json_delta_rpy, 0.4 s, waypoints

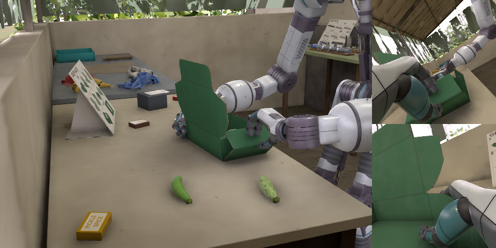R 619 -256 796, 32 78 -54, 92 -11 38, 46, tips 38 30 152, 30 100 155, 6 94 155. L 579 88 864, -7 -66 -75, 7 74 -67, 26, tips 22 -34 153, 30 -80 154, 6 -82 154. Base. Camera 1410 1058 1285, -48 -83 -28, -86 51 -3

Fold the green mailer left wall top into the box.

{"right": {"position": {"x": 1.4, "y": 3.6, "z": -12.3}, "rotation": {"roll": -0.9, "pitch": -0.8, "yaw": -0.3}, "grip": 0.45, "thumb": {"thumb_x": -16.1, "thumb_y": -8.2, "thumb_z": 2.1}, "index": {"index_x": 0.0, "index_y": -0.1, "index_z": 0.0}, "middle": {"middle_x": 0.0, "middle_y": -0.1, "middle_z": 0.0}}, "left": {"position": {"x": 5.8, "y": -31.0, "z": 9.6}, "rotation": {"roll": 4.1, "pitch": -0.3, "yaw": -0.1}, "grip": 0.41, "thumb": {"thumb_x": -0.3, "thumb_y": 12.4, "thumb_z": 0.6}, "index": {"index_x": 0.0, "index_y": -13.4, "index_z": 0.6}, "middle": {"middle_x": 0.0, "middle_y": -11.6, "middle_z": 0.4}}, "base": {"forward": 0.0, "left": 0.1, "turn_left": 0.0}}
